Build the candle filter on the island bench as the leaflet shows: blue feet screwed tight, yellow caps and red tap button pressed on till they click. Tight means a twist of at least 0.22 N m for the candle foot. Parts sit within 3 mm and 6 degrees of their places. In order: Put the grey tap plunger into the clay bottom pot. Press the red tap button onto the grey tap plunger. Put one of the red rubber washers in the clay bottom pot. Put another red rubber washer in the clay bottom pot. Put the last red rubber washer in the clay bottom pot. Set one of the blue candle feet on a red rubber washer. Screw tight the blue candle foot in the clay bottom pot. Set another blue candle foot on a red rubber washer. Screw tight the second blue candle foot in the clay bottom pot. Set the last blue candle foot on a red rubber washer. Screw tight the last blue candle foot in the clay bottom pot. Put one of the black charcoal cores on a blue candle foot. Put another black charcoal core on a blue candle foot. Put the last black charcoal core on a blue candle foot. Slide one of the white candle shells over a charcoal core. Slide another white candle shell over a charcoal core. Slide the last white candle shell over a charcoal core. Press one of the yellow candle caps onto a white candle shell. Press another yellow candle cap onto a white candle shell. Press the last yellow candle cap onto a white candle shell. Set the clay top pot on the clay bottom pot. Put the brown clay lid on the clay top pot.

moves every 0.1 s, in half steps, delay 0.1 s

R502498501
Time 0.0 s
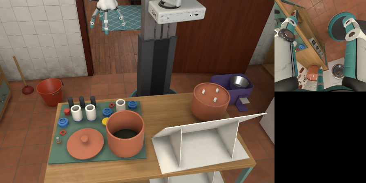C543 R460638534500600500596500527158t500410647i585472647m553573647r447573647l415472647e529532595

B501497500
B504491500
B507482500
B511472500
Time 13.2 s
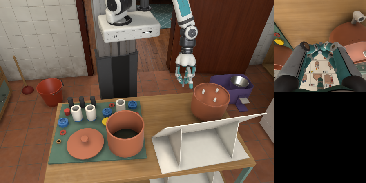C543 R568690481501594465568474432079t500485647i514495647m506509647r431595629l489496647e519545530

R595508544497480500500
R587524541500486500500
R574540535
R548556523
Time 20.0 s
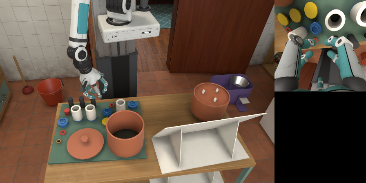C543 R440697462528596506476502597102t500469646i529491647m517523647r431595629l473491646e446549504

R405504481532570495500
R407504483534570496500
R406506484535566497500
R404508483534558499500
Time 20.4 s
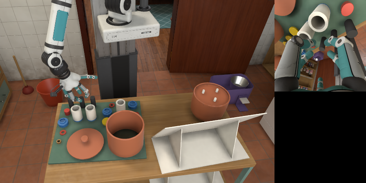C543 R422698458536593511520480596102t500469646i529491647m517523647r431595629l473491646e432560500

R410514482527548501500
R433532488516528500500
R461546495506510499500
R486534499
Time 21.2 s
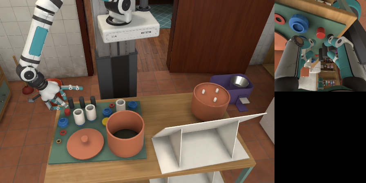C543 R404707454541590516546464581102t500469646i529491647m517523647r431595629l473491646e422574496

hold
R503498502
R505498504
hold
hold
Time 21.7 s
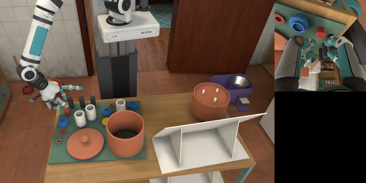C543 R405707455541590516546465581102t500469646i529491647m517523647r431595629l473491646e422574496

hold
R502524504
R501548506
R501560506
R500554503
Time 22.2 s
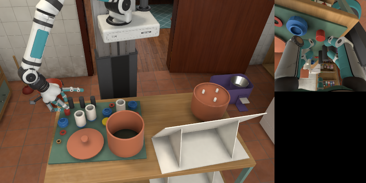C543 R405715455541590516546464581102t500469646i529491647m517523647r431595629l473491646e420580494

R503544502
R502530501
R500516503
R500504503
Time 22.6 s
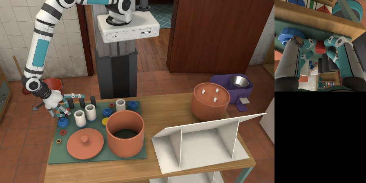C543 R405723455541590516546464581102t500469646i529491647m517523647r431595629l473491646e419586492

hold
Rt500499501
Ri495502500m494492500l509503500
Rt500509501
Rt500514500
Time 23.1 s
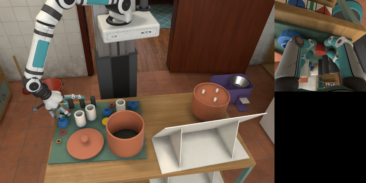C543 R404723455541590516546465582098t500470647i527491647m515520647r431595629l477493647e419585493

Rt500516499m497496499
Rt500504499m496494498l507502499
Rt500498497m494490496l509502498
Rt500492496m493486494l511502497
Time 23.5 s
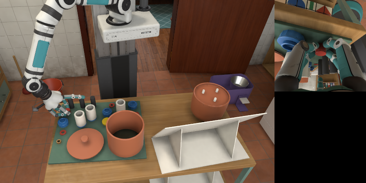C543 R405723455541590516546465581091t500479647i524493647m513518648r431595629l481494648e419586492

Rt500490496m491485492l512503495
Rm489485491l512505493
Rt500500502m487488491l510507494
hold
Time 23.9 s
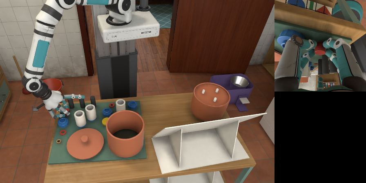C543 R405723455541590516546464581095t500470643i524492647m514513647r431595629l482491648e419585493

hold
hold
R503488502
R503474502
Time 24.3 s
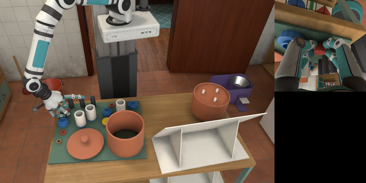C543 R405722455541590516546464581092t500473646i524493647m513513647r431595629l481492648e419585493

R502456501
R500444503
R500442503
R502448504
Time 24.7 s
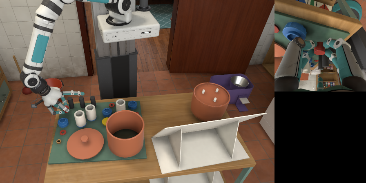C543 R405713455541590516546465582092t500473646i524493647m513512647r431595629l480492648e421577495

R502468501
hold
hold
hold
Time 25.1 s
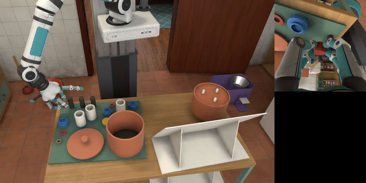C543 R405708455541590516546465581092t500473646i524493647m513512647r431595629l480492648e422575496

R522478507497496500500
R547460512493488502500
R573464517479468504500
R591480521466446504500
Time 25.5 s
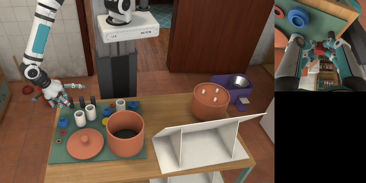C543 R413703457538591514537471589092t500473646i524493647m513512647r431595629l480492648e428565498

R599488522464434507500
R599490522464432510500
R599490522467430512500
R601488524472428513500
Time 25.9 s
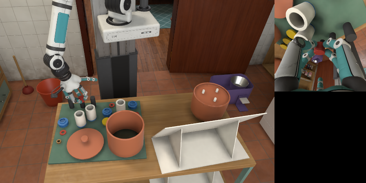C543 R432701460528596506495495600092t500473646i524493647m513512647r431595629l480492648e443552502

R602488522476428514500
R599490522479428514500
R598490521482428514500
R598490521486428514500
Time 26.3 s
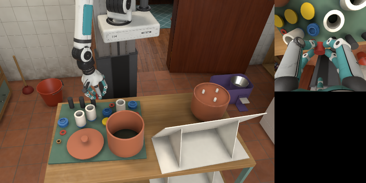C543 R453699464515599501444508582092t500473646i524493647m513512647r431595629l480492648e459544506

R598492521489428514500
R598492521493426512500
R598492521497426510500
R599492520499428507500
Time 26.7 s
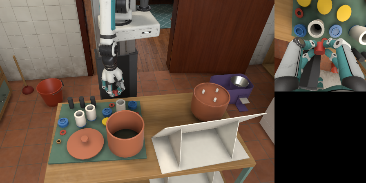C543 R474698468504600499408504540092t500473646i524493647m513512647r431595629l480492648e474541509

R598494521501428506500
R595494522500426503500
R595492522500426500500
R596492520501426498500
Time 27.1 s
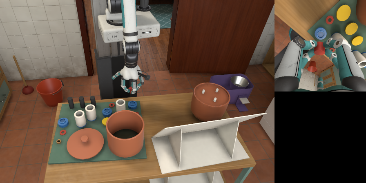C543 R498697473499600499402499479092t500473646i524493647m513512647r431595629l480492648e486540512

R596494520500426497500
R595496522498428496500
R595496522494428495500
R595496519491426495500
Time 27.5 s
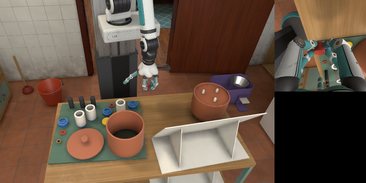C543 R519696477501600497428499431092t500473646i524493647m513512647r431595629l480492648e496541516

R594496520490426497500
R595496522487426497500
R595498522483428499500
R594498520480428502500
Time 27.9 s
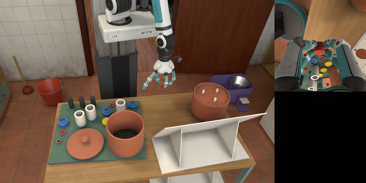C543 R538695481504599490469492405092t500473646i524493647m513512647r431595629l480492648e506542521

R591498521478432505500
R585498521478436508500
R587498523476436511500
R591498521472432516500
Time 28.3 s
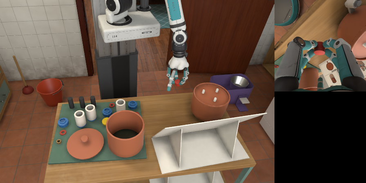C543 R560695485507597475525474407092t500473646i524493647m513512647r431595629l480492648e516545527

R595498522471430521500
R595498522471432523500
R592506522475448521500
R589520519482466514500
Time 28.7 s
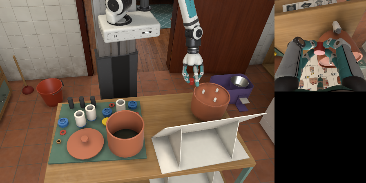C543 R581696489507591459569466436092t500473646i524493647m513512647r431595629l480492648e528551534

R564540515488482506500
R534554509493494502500
R510544503
R500518500
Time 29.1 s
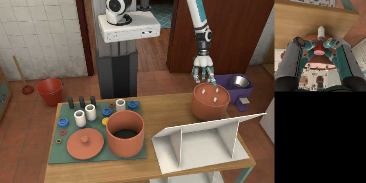C543 R591706491506589455575466443092t500473646i524493647m513512647r431595629l480492648e539561535

R497500500500500497500
hold
hold
hold
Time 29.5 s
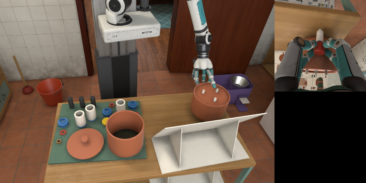C543 R591706491507589454575465443092t500473646i524493647m513512647r431595629l480492648e539561535

hold
hold
R494498501
hold
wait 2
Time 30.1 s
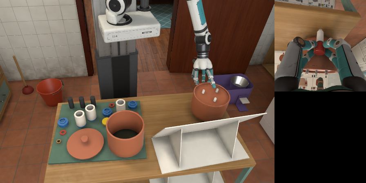C543 R591706491507589454574465443092t500473646i524493647m513512647r431595629l480492648e539561535

R497506498507500501500
R498516496513500503500
R500522497510500503500
R499522502504500501500
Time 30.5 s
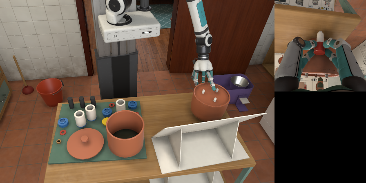C543 R591710490506592460575470441092t500473646i524493647m512512647r431595629l480492648e539563532

R499512502
R496504502
hold
hold
Rt500496501i503499500m505507500l497499501
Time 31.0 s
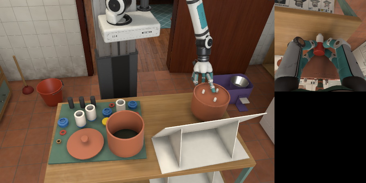C543 R591711490506592460575470441091t500473646i524493647m512512646r431595629l480492649e540564532

Rt500495501l495498501
Rm505507499l494498500
Rt500500499m505507500l496498499
Rm501504501l499500499
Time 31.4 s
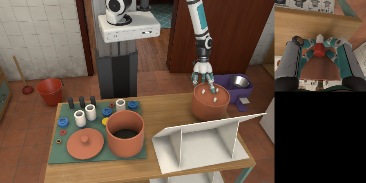C543 R591711490506592461575470441100t500469647i527492647m517519645r431595629l475491649e540564532

Rt500502500m499502502l501501499
Rm498500501l501501499
Rt500501500
Rl500501499
hold
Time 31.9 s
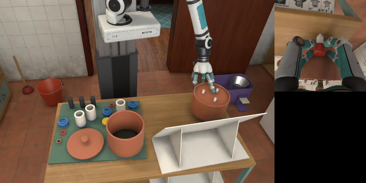C543 R591711490506592461575470441099t500471646i527492647m516521647r431595629l475492647e540564532

hold
R493464499
R487432497503500500500
R473416492510500500500
R458420485520500503500
